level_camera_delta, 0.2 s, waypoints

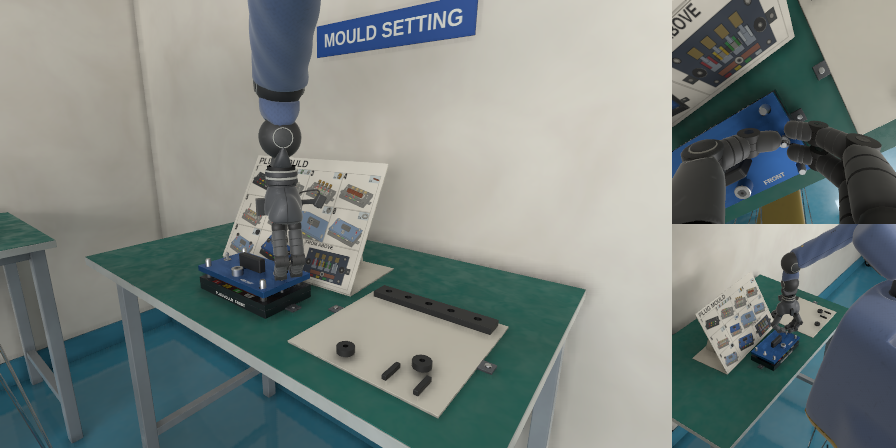R -102 289 715, 0 100 0, 28 0 -96, 4, tips 0 -15 159, 15 9 159, -15 15 161. Base. Camera 1136, 0 26 97, 100 1 0

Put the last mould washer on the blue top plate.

R500508500500500500496t500503498i500500500m500495498 B500500500
